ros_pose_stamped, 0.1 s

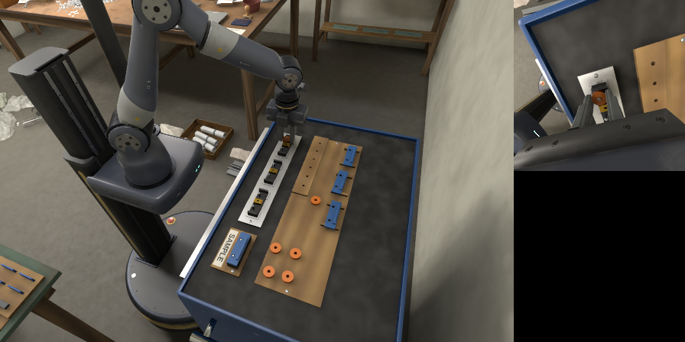R 450 216 26, 0 0 -100, 100 1 0, 25. Base. Camera 679 -470 678, -30 60 -74, 92 38 -7
pose: {position: {x: 0.4495, y: 0.2156, z: 0.0264}, orientation: {x: -0.705, y: -0.709, z: 0.001, w: 0.001}}
gripper: {position: 0.0247}
base: {forward: 0.0000, left: 0.0000, turn_left: 0.000}

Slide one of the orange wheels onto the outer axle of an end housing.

pose: {position: {x: 0.4499, y: 0.2155, z: 0.0239}, orientation: {x: -0.705, y: -0.709, z: 0.000, w: 0.001}}
gripper: {position: 0.0143}
